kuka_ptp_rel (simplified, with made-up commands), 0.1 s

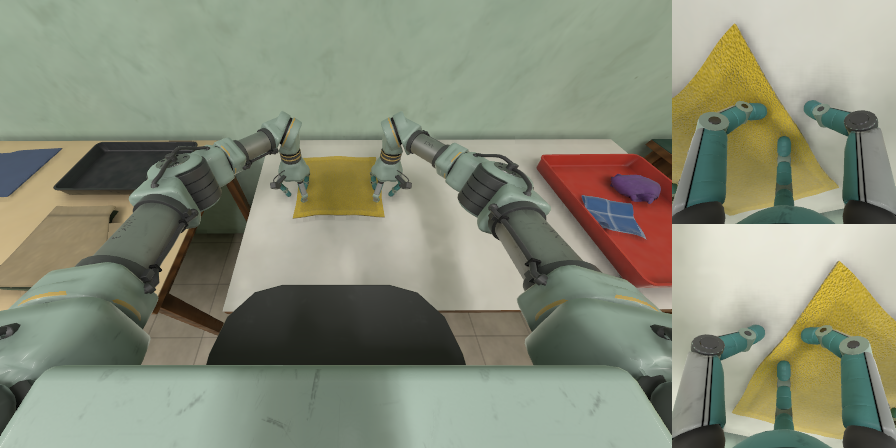R joints 72 16 -77 52 -140 102 93, 636 -157 16, 2 0 -100, 0 100 0, 49, tips 0 -33 146, 25 16 145, -29 17 146. L joints 75 13 -84 50 -133 98 97, 635 130 16, 1 -1 -100, 0 100 -1, 49, tips 0 34 147, 25 -16 146, -29 -17 146. Torso joints 334. Base. Head 0 54. Camera 99 0 588, 58 0 -82, 0 -100 0

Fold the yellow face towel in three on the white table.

R: GRIP(57.9)
R: SET_index({index_x 1.4, index_y 0.3, index_z 0.3})
L: GRIP(58.1)
L: SET_index({index_x 1.5, index_y 0.0, index_z 0.2})
